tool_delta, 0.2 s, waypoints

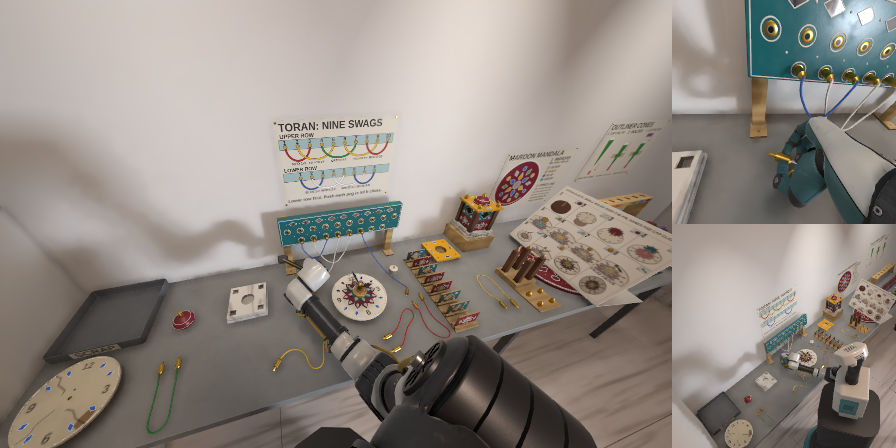R -131 655 568, -41 90 12, 23 -3 97, 1, tips 18 34 106, 18 57 108, 6 44 64, -10 41 57, -22 41 52. Base. Head -45 35. Camera 717, 0 58 82, 100 0 0

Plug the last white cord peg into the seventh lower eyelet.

R482507470499500502499t500503499i500496498m500500500r500500500l500500501 B500500500
